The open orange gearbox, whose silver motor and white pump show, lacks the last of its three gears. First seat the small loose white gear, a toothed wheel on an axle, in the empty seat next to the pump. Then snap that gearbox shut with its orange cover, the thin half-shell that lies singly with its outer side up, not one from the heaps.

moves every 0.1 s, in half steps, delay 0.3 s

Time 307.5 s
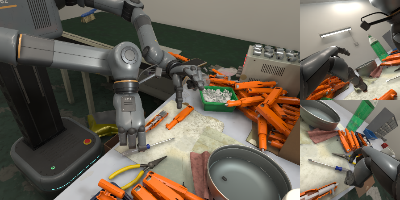C535 R492601345499600501513501401013t517526608i526567609m506543575r487540567e399534359 L532584376527553420468584545073t533514621i530390621m506460565r487462559e480549503

R499506502
R500506500
R500506500
R500508500
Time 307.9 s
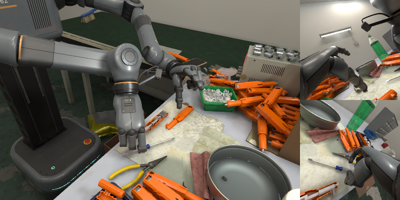C535 R492602345499600501513501401013t517526608i526567609m506543575r487540567e399535359 L532584376527553420468584545073t533514621i530390621m506460565r487462559e480549503

R500508500
hold
hold
R495506496500490500500
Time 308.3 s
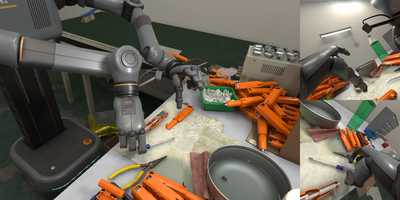C535 R492604345499600501513501401013t517526608i526567609m506543575r487540567e400536359 L532584376527553420468584545073t533514621i530390621m506460565r487462559e480549503

R489512494500482500500e482494479
R489514494500484500500
R493512496500488500500
R496516499
